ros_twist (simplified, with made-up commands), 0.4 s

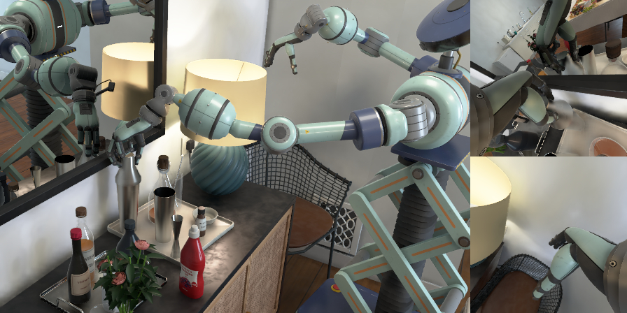R 589 2 397, 0 0 -100, 100 0 0, 96, tips 15 -12 123, 21 106 124, 4 106 125, -13 107 122. L 652 672 228, -3 3 -100, -57 -82 -1, 28, tips 18 -23 124, 24 -64 125, 5 -68 124, -10 -43 56. Camera -317 1546 862, 52 -75 -42, -80 -60 8

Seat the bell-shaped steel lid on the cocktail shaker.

right_twist: {linear: {x: 0.000, y: 0.000, z: 0.000}, angular: {x: 0.00, y: 0.00, z: 0.00}}
right_gripper: {position: 0.096}
right_thumb: {thumb_x: 0.000, thumb_y: 0.000, thumb_z: 0.000}
right_index: {index_x: 0.000, index_y: 0.000, index_z: 0.000}
right_middle: {middle_x: 0.000, middle_y: 0.000, middle_z: 0.000}
right_ring: {ring_x: 0.000, ring_y: 0.000, ring_z: 0.000}
left_twist: {linear: {x: -0.001, y: 0.000, z: -0.022}, angular: {x: 0.00, y: 0.00, z: 0.00}}
left_gripper: {position: 0.013}
left_thumb: {thumb_x: 0.000, thumb_y: 0.000, thumb_z: 0.000}
left_index: {index_x: 0.000, index_y: 0.000, index_z: 0.000}
left_middle: {middle_x: 0.000, middle_y: 0.000, middle_z: 0.000}
left_ring: {ring_x: 0.000, ring_y: 0.000, ring_z: 0.000}
